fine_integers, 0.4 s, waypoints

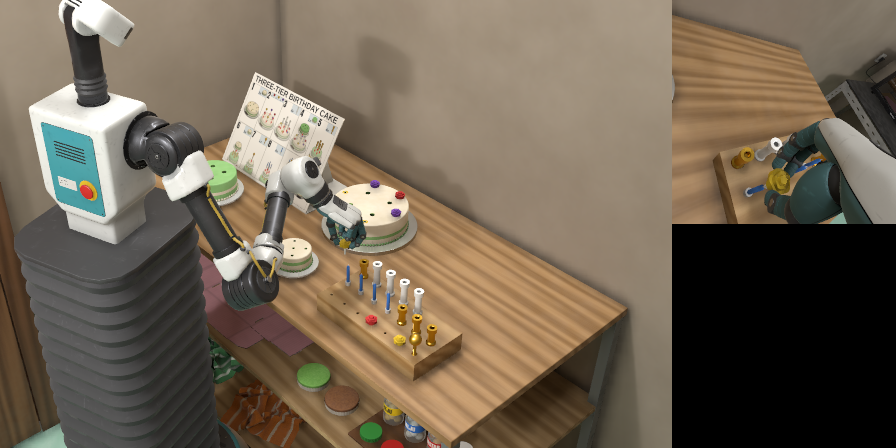R 329 -425 183, 0 0 -100, 37 -93 0, 22, tips 16 27 124, 24 64 125, 6 64 126, -10 42 58, -22 41 52. Base. Camera -1228 -1228 1443, 73 39 -57, 47 -88 0
32924,-42495,18287,-30823,-5941,-65,2167,1644,2690,12424,2354,6350,12529,553,6364,12563,-1008,4193,5774,-2151,4089,5227,0,0,0

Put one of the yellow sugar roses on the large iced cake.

42292,-37591,18938,-29756,-10096,-71,639,1587,3346,12265,2303,6171,12488,653,5948,12448,-1008,4293,5673,-2178,4171,5158,-19,-43,0
